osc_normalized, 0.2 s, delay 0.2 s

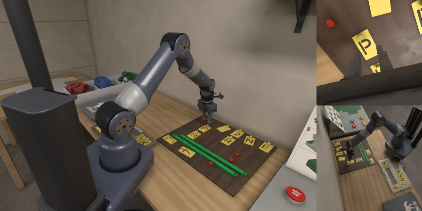R 580 -234 80, 8 -9 -99, -59 -81 2, 32. Base. Camera -352 -372 625, 80 40 -45, 44 -90 -1

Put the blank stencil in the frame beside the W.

[0.160, -0.246, -0.039, -0.004, -0.005, -0.022, 0.42, 0.000, 0.000, 0.000]
